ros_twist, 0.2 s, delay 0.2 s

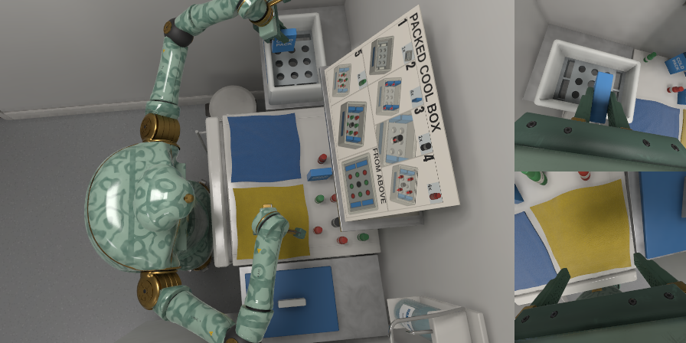R 458 -88 163, 0 0 -100, 0 -100 0, 110. L 540 509 257, 54 3 -84, 5 -100 0, 24. Base. Camera 423 -138 1277, 1 21 -98, 100 -5 0

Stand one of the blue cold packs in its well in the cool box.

right_twist: {linear: {x: 0.000, y: 0.000, z: 0.000}, angular: {x: 0.00, y: 0.00, z: 0.00}}
right_gripper: {position: 0.110}
left_twist: {linear: {x: 0.019, y: 0.157, z: -0.035}, angular: {x: -0.01, y: -0.01, z: -0.02}}
left_gripper: {position: 0.000}
cmd_vel: {linear: {x: 0.000, y: 0.000}, angular: {z: 0.00}}
